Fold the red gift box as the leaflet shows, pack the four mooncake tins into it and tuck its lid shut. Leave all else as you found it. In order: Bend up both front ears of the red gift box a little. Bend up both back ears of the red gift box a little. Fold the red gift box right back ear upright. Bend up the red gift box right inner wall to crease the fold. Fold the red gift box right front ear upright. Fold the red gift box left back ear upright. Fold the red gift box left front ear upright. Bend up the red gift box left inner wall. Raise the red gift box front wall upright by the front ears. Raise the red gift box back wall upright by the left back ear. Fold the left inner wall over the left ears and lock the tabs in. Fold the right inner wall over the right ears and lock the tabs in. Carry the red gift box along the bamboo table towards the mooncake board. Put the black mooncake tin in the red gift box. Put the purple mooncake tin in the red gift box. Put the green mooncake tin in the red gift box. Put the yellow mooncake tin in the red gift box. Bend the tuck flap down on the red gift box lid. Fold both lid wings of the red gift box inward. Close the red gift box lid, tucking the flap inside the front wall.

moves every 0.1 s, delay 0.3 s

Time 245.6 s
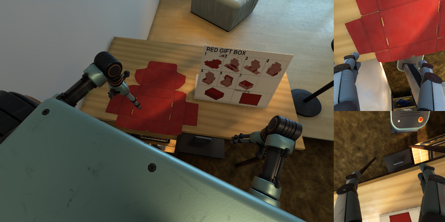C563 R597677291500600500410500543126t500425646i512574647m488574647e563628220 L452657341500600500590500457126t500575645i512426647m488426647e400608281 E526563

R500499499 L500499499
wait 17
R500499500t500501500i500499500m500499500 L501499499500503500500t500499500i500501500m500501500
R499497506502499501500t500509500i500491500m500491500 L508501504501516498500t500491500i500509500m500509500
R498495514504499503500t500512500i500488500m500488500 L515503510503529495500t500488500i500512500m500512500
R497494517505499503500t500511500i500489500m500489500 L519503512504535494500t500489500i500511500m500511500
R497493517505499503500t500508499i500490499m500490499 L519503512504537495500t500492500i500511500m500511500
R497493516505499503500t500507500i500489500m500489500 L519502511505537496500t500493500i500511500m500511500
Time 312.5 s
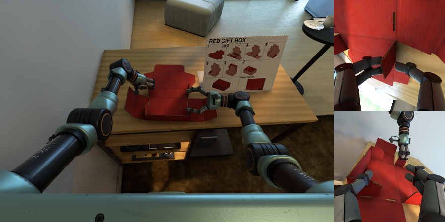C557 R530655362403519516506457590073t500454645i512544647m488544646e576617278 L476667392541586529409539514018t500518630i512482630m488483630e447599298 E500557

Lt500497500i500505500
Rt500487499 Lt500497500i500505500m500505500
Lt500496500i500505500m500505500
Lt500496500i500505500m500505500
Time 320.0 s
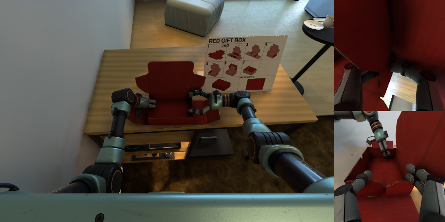C557 R533659362403522511508488599076t500452646i512544647m488545646e577611285 L479674366538584540407534515002t500510626i512490633m488490631e454625264 E500557

L488455490492500504500t500505503m500495501
Rt500500499m500497500 L480457489494501504500t500502502i500498499
L472461489495501503500
L464471491497501501500
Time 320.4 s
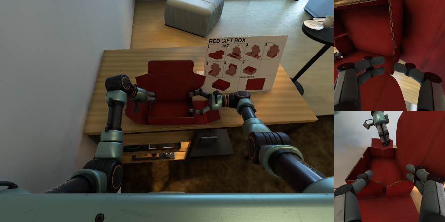C557 R533659362403522511508487599075t500454646i512544647m488546647e577612285 L478657363538587531408537509018t500518628i512482631m488484630e455623267 E500557

Rm500497500 L458481494498501500500
L452490496499500501500
Rm500497500 L452499499499499503500
Rt500500501m500497500 L456511500499499503500
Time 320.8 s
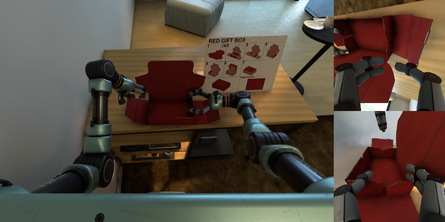C557 R533659362403522511508487599073t500454645i512544647m488546647e577612285 L465642359535590525406534509021t500519629i512481631m488482631e447622271 E500557

L461521501500500503500
Rm500497500 L474533500
L486540500
L495527500
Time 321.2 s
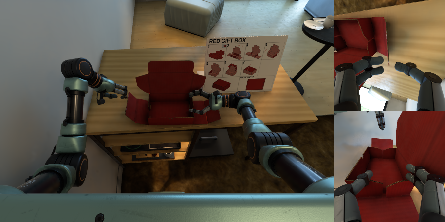C557 R533659362403522511508487599073t500454645i512544647m488545647e577612285 L445644358532592524405531507021t500519629i512481631m488482631e428621271 E500557

hold
hold
hold
hold
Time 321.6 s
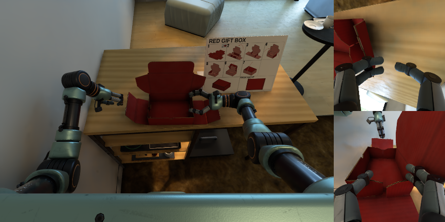C557 R534659362403522511508487599073t500455646i512544647m488544646e577612285 L439657358531592524405530508021t500519629i512481631m488482631e423622267 E500557

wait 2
L501500501
hold
Rt500499500
Rt500499499
hold
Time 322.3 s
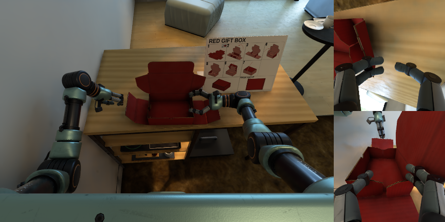C557 R533659362403522511508487599072t500455646i512544647m488544646e577612285 L439657358531592525405530508021t500519629i512481631m488482631e423622267 E500557

Lt500506508i500510503m500510503
Rm500498501 Lt500507509m500512501
Li500510503m500517489
Lt500504504i500510502m500517488
Li500506503m500516487
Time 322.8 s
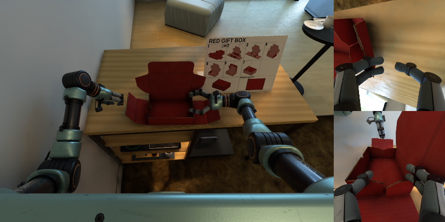C557 R533659362403522511508487599072t500455645i512544647m488544646e577612285 L439657358531592525405530508021t500520631i512482631m488483632e423622267 E500557

Li500503504m500514486
Rt500499501 Lt500501501i500498505m500513485
Rm500498500 Li500496505m500511484
Lt500501501i500495506m500510486
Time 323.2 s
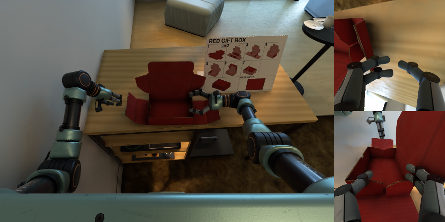C557 R533659362403522511508487599072t500455645i512544647m488544647e577612285 L439657358531592525405530508012t500527639i512494635m488503622e423622267 E500557

Lt500501501i500495505m500507489
Li500495505
Lt500501501m500502497
hold
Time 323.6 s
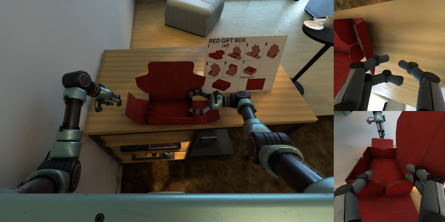C557 R533659362403522511508487599073t500454646i512544647m488544647e577612285 L439657358531592525405530508007t500528640i512491642m488517604e423622267 E500557

L502500500
L508504498500499498500
L514510497500500496500
L518514498500502491500
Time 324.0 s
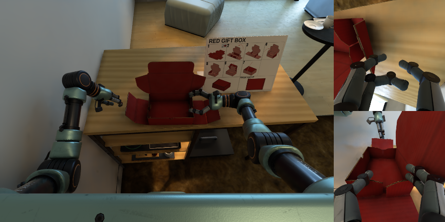C557 R533659362403522511508487599073t500454646i512544647m488544647e577612285 L439657358531592525405530508009t500529641i512486647m488521598e423622267 E500557

Rm500498500 L520516499500503486500
L520511500500504485500
L520503501500504484500
Rm500499500 L520492502501504483500
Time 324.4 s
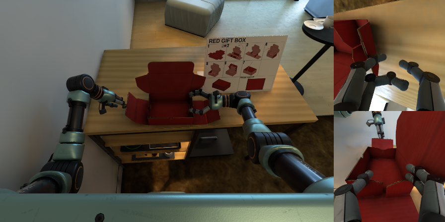C557 R533659362403522511508487599073t500455646i512544647m488544647e577612285 L444660358538589524407537508009t500530641i512486647m488521598e425623265 E500557

L520485501501504483500i500499500
Rt500499499m500499499 L522483501501505483500i500499500
L524485501500505483500
L527489501500504483500i500498500
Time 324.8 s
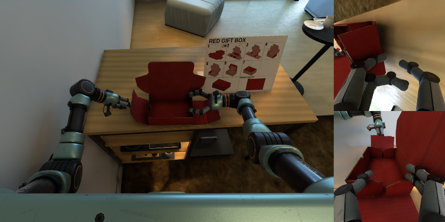C557 R533659362403522511508487599073t500454646i512544647m488544647e577612285 L454662358560577522420558514009t500530641i512486647m488521598e424622266 E500557

Rm500499500 L529493501500504485500
L530495501500503488500i500496501
Rm500499501 L528498501501502492500i500495502
Rt500499501 L523503499502502499500i500495502
